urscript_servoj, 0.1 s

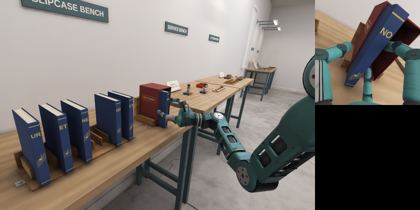R joints 65 15 96 87 -80 20, 476 -384 99, 90 -44 3, -44 -90 0, 71, tips 0 -44 153, 38 22 152, -38 22 152. Torso joints 580. Base. Camera 336 354 377, 23 -92 -32, -97 -26 5
servoj([1.1429, 0.2615, 1.6687, 1.5236, -1.3892, 0.3461])
rq_move(132)
set_thumb([0.000, -0.044, 0.153])
set_index([0.038, 0.022, 0.152])
set_middle([-0.038, 0.022, 0.152])
set_torso([0.580])
set_base([0.000, 0.000, 0.0000])

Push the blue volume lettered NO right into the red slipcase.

servoj([1.1785, 0.2344, 1.7129, 1.5369, -1.4356, 0.3658])
rq_move(133)
